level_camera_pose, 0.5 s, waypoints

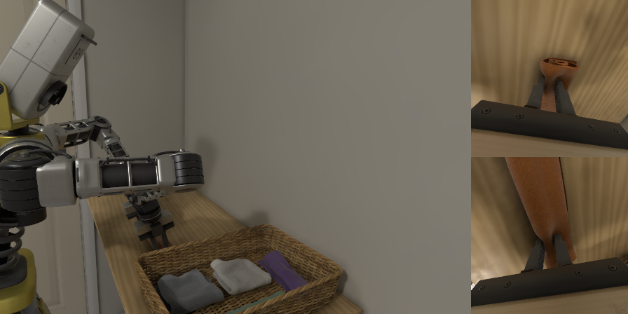R -215 511 925, 24 96 13, 84 -27 46, 20. L -299 507 1068, 23 96 12, 85 -26 46, 21. Base. Camera 532, 1 21 98, 100 -4 0
R446628481524596513584473546020 L425627517523596512585474546021 B500500500

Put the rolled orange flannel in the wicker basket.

R446628481523596513585474546008 L424627516524596513585473546009
